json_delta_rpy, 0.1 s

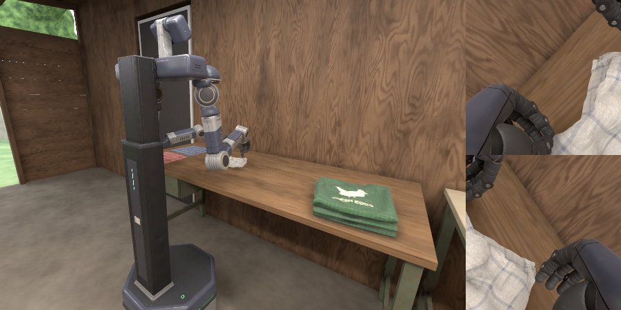R 521 -106 877, 29 7 -96, 80 53 28, 35, tips 14 22 124, 22 72 126, 4 72 126, -13 72 122, -28 74 109. L 506 81 860, 32 5 -94, -94 15 -31, 0, tips 16 -48 121, 21 -57 124, 4 -56 125, -13 -53 122, -27 -55 109. Base. Camera -634 -905 1243, 77 58 -26, 61 -79 2

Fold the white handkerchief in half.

{"right": {"position": {"x": 7.9, "y": 1.6, "z": -1.1}, "rotation": {"roll": -0.2, "pitch": 1.7, "yaw": 0.2}, "grip": 0.41}, "left": {"position": {"x": 6.8, "y": 1.7, "z": -2.4}, "rotation": {"roll": -0.7, "pitch": 1.5, "yaw": 0.0}}}
